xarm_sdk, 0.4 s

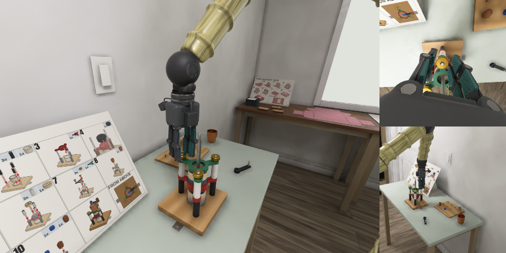R 790 -215 173, 0 0 -100, -80 -60 0, 36. Base. Camera 769 244 423, 0 -94 -35, -100 -1 3
arm.set_servo_cartesian([789.8, -214.7, 172.9, 180.0, 0.2, -53.1])
arm.set_gripper_position(273)
base.move(0.0, 0.0, 0.0)

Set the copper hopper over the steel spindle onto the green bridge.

arm.set_servo_cartesian([777.0, -251.4, 199.3, 180.0, 0.2, -53.1])
